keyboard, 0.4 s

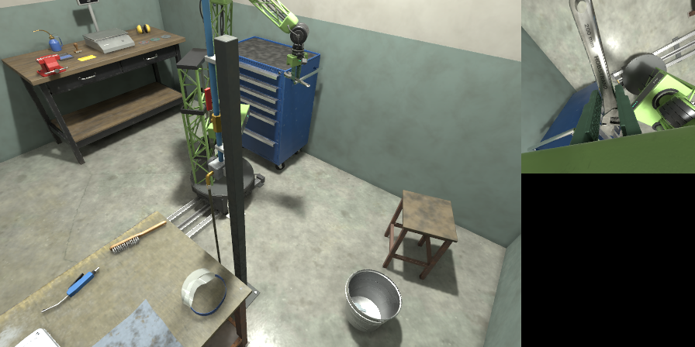R 204 672 1564, 0 100 0, -82 0 -57, 24. Base. Camera 1744, 1 66 75, 100 -1 0

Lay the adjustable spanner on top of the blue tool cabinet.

> x11 B 5 8 14.4
